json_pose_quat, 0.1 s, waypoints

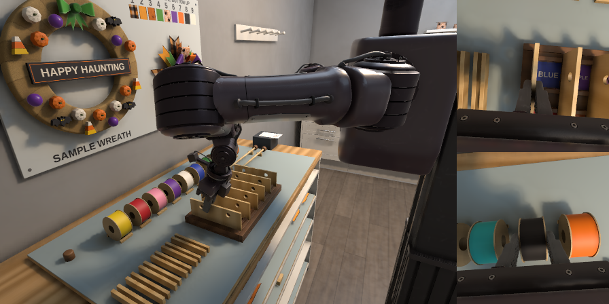R 683 -273 91, 42 0 -91, 0 -100 0, 40. L 471 169 84, 33 0 -94, 0 -100 0, 5. Base. Camera 72 709 527, 47 -80 -37, -87 -50 -3
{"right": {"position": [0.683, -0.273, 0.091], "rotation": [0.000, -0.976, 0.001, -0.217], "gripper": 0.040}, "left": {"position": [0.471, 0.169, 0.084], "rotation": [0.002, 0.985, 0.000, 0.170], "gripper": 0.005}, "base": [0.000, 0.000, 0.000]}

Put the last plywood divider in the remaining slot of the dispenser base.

{"right": {"rotation": [0.000, -0.977, 0.001, -0.213], "gripper": 0.030}, "left": {"position": [0.472, 0.168, 0.083], "rotation": [-0.002, 0.986, -0.001, 0.167], "gripper": 0.024}}
